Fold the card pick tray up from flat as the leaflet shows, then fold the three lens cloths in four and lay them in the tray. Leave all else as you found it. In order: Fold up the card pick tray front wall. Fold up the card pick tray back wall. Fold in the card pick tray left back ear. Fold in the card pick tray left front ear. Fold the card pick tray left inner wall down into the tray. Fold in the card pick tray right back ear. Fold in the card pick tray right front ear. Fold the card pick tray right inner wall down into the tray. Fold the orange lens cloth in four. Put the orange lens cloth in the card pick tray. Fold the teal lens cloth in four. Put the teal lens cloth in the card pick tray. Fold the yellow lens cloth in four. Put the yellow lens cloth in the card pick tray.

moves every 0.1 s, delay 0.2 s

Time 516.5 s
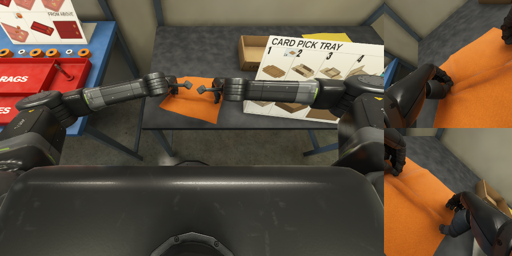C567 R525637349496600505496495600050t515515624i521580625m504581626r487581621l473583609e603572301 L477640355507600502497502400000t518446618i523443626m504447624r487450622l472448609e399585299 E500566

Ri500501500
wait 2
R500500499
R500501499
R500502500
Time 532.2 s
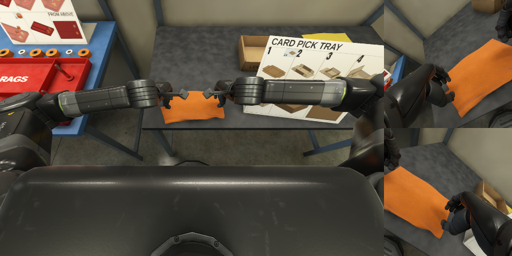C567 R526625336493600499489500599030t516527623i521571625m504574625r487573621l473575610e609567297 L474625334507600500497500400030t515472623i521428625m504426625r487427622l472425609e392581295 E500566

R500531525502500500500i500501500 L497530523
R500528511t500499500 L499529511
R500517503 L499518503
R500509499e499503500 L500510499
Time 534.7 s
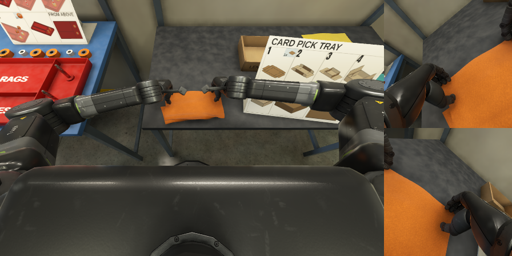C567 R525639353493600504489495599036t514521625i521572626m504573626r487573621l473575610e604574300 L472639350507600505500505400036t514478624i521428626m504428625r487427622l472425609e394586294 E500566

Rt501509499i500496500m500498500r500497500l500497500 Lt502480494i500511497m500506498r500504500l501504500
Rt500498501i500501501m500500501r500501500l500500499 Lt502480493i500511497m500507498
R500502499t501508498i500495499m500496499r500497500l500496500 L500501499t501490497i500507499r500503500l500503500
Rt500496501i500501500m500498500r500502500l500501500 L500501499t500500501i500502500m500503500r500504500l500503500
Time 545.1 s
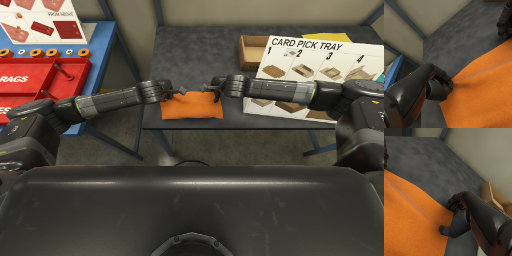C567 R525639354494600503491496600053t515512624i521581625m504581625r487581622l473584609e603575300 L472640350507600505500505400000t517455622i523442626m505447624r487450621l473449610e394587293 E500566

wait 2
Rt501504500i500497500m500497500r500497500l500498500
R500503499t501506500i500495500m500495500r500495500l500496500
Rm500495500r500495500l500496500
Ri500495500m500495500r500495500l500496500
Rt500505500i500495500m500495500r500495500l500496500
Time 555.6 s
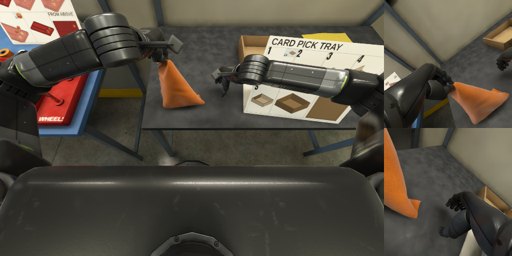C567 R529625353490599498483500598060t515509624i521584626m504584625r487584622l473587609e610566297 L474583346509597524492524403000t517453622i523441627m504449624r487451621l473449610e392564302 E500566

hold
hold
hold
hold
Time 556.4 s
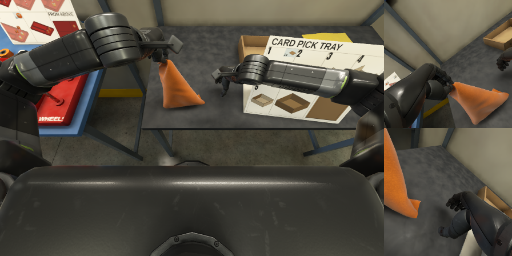C567 R529625353490599498483500598060t515509624i521584626m504584625r487584622l473587609e610566297 L474583346509597524492524403000t517453622i523441627m504449624r487451621l473449610e392564302 E500566

hold
hold
hold
hold
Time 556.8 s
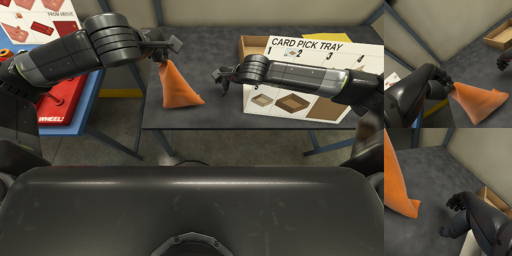C567 R529625353490599498483500598060t515509624i521584626m504584625r487584622l473587609e610566297 L474583346509597524492524403000t517453622i523441627m504449624r487451621l473449610e392564302 E500566

hold
hold
hold
hold
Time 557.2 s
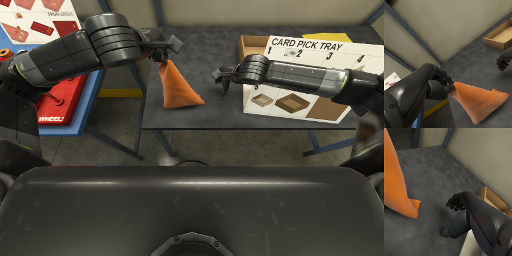C567 R529625353490599498483500598060t515509624i521584626m504584625r487584622l473587609e610566297 L474583346509597524492524403000t517453622i523441627m504449624r487451621l473449610e392564302 E500566

hold
hold
hold
hold
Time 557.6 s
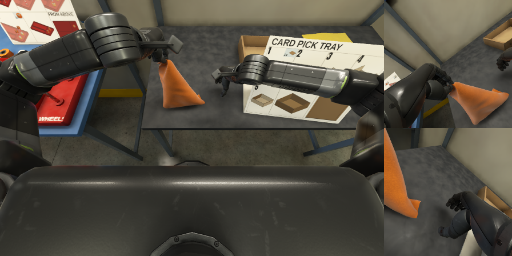C567 R529625353490599498483500598060t515509624i521584626m504584625r487584622l473587609e610566297 L474583346509597524492524403000t517453622i523441627m504449624r487451621l473449610e392564302 E500566

hold
hold
hold
hold
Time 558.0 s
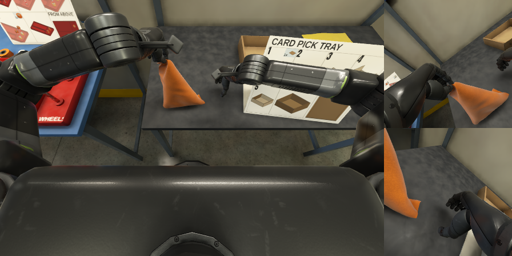C567 R529625353490599498483500598060t515509624i521584626m504584625r487584622l473587609e610566297 L474583346509597524492524403000t517453622i523441627m504449624r487451621l473449610e392564302 E500566

hold
hold
hold
hold
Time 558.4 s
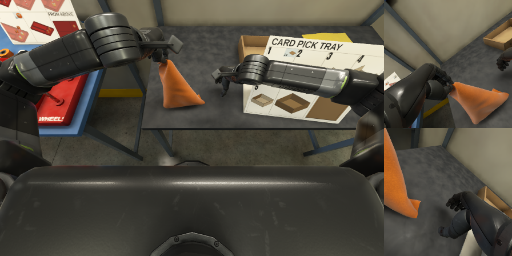C567 R529625353490599498483500598060t515509624i521584626m504584625r487584622l473587609e610566297 L474583346509597524492524403000t517453622i523441627m504449624r487451621l473449610e392564302 E500566

hold
L501486499501504504500
L503474498503507507500
L504465498504510510500
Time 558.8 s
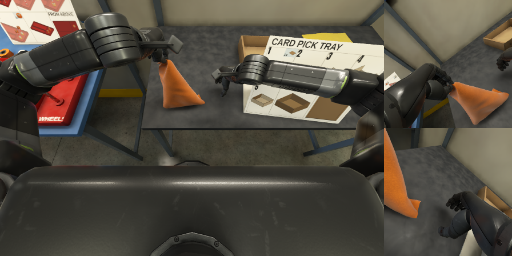C567 R529625353490599498483500598060t515509624i521584626m504584625r487584622l473587609e610566297 L474583346509597524492524403000t517453622i523441627m504449624r487451621l473449610e392564302 E500566

L504465498504510510500i496527487
L504464499504510511500
L504465498504510511500t504468479
L503466498503510510500e507474506
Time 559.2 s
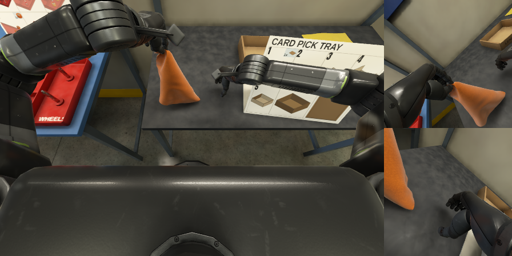C567 R529625353490599498483500598060t515509624i521584626m504584625r487584622l473587609e610566297 L475572346501596527479527406000t517453622i523441627m504449624r487451621l473449610e394557305 E500566

L503466498504510510500e505473504
L503466498504510510500
L503467498504510510500
L502478499
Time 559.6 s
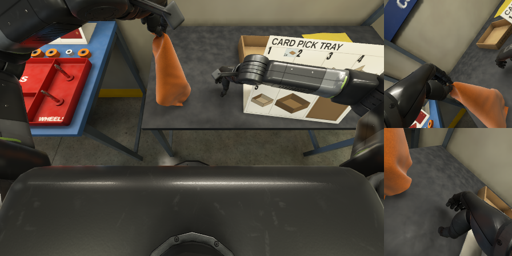C567 R529625352490599498483500598060t515509624i521584626m504584625r487584622l473587609e610565297 L476559346491594532463527411000t517453622i522441627m504449624r487451621l473449610e397547308 E500566

L501490499501503503500
hold
hold
hold
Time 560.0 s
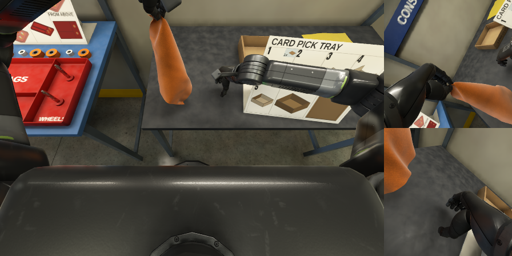C567 R529625353490599498483500598060t515509624i521584626m504584625r487584622l473587609e610566297 L477550346486592536452526416000t517453622i522441627m504449624r487451621l473449610e398541309 E500566

hold
hold
hold
hold
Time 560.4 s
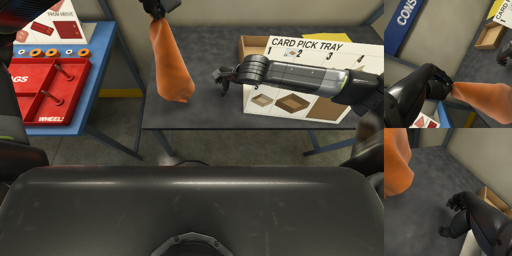C567 R529625353490599498482500598060t515509624i521584626m504584625r487584622l473587609e610566297 L477550346485592537452526416000t517453622i522441627m504449624r487451621l473449610e398541309 E500566

hold
hold
hold
hold
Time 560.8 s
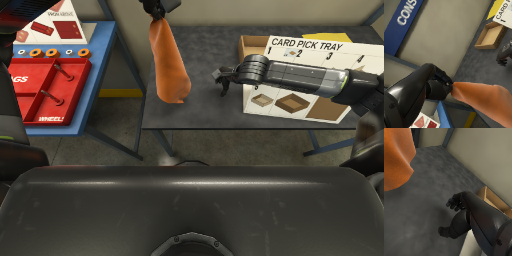C567 R529625353490599498483500598060t515509624i521584626m504584625r487584622l473587609e610566297 L477550346485592537452526416000t517453622i522441627m504449624r487451621l473449610e398541309 E500566

hold
hold
hold
hold
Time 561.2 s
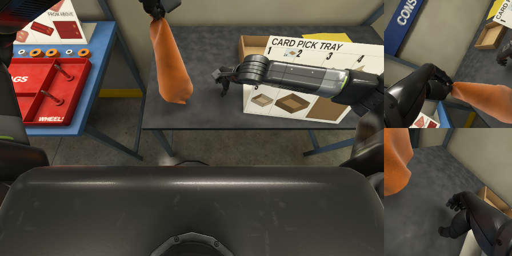C567 R529625353490599498483500598060t515509624i521584626m504584625r487584622l473587609e610566297 L477550346485592537452526416000t517453622i522441627m504449624r487451621l473449610e398541309 E500566

hold
hold
hold
hold
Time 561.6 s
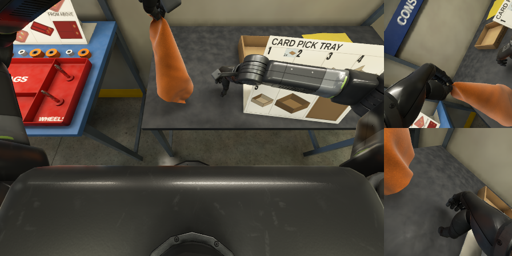C567 R529625353490599498483500598060t515509624i521584626m504584625r487584622l473587609e610566297 L477550346485592537452526416000t517453622i522441627m504449624r487451621l473449610e398541309 E500566

hold
hold
hold
hold
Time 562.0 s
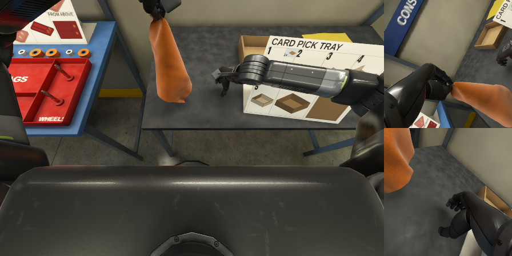C567 R529625353490599498483500598060t515509624i521584626m504584625r487584622l473587609e610566297 L477550346485592537452526416000t517453622i522441627m504449624r487451621l473449610e398541309 E500566

hold
hold
hold
hold
